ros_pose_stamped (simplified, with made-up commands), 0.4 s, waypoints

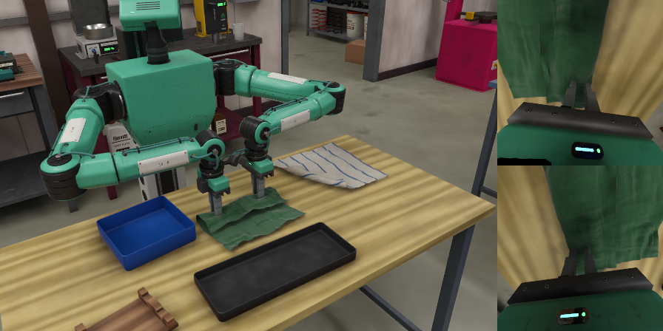R 515 -51 31, 0 0 -100, 100 1 0, 15. L 507 102 32, 1 0 -100, -100 0 -1, 16. Base. Camera 1462 -489 736, -76 44 -48, 53 85 -4
right_pose: {position: {x: 0.5151, y: -0.0513, z: 0.0315}, orientation: {x: 0.702, y: 0.712, z: 0.002, w: 0.000}}
right_gripper: {position: 0.0145}
left_pose: {position: {x: 0.5071, y: 0.1020, z: 0.0323}, orientation: {x: -0.706, y: 0.708, z: -0.003, w: 0.006}}
left_gripper: {position: 0.0160}
base: {forward: 0.0000, left: 0.0000, turn_left: 0.000}

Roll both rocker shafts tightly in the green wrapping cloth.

right_pose: {position: {x: 0.4819, y: -0.0503, z: 0.0305}, orientation: {x: 0.702, y: 0.712, z: 0.002, w: 0.000}}
right_gripper: {position: 0.0144}
left_pose: {position: {x: 0.4732, y: 0.1027, z: 0.0307}, orientation: {x: -0.706, y: 0.708, z: -0.002, w: 0.005}}
left_gripper: {position: 0.0158}
base: {forward: 0.0000, left: -0.0001, turn_left: 0.000}
